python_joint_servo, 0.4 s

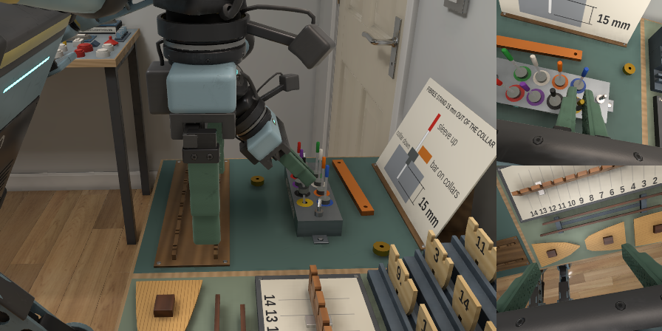R joints 5 132 36 108 127 -82 38, 445 -319 1086, 0 0 -100, 0 -100 0, 110. L joints 143 9 -123 105 59 -64 110, 579 24 922, 68 2 -73, 2 -100 0, 9. Torso joints 381. Base. Camera 472 -709 1303, 2 90 -44, 100 -2 0
right.servo_j([0.083, 2.303, 0.624, 1.893, 2.219, -1.437, 0.658])
right.gripper.move(0.110)
left.servo_j([2.493, 0.159, -2.149, 1.836, 1.037, -1.114, 1.921])
left.gripper.move(0.009)
torso.move(0.381)
base.move(0.000, 0.000, 0.000)

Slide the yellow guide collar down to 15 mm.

right.servo_j([0.084, 2.303, 0.624, 1.894, 2.219, -1.438, 0.659])
left.servo_j([2.442, 0.149, -2.166, 1.826, 0.981, -1.116, 1.954])
left.gripper.move(0.010)
